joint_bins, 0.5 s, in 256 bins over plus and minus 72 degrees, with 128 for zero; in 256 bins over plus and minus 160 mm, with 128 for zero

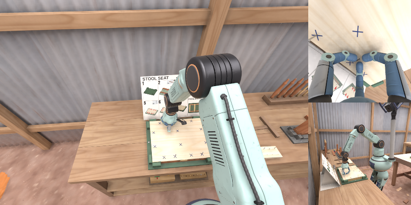R joints -8 48 100 -1 28 -101, 499 71 822, 0 0 -100, -34 94 0, 14, tips 0 -15 132, 13 8 132, -13 7 133. Torso joints 313. Base. Head -5 48. Camera 48 203 1564, 67 -6 -74, -9 -100 0

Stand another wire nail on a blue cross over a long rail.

128 128 128 128 128 128 1 128 134 128 123 124 128 133 125 128 128 128 128 128 128 128
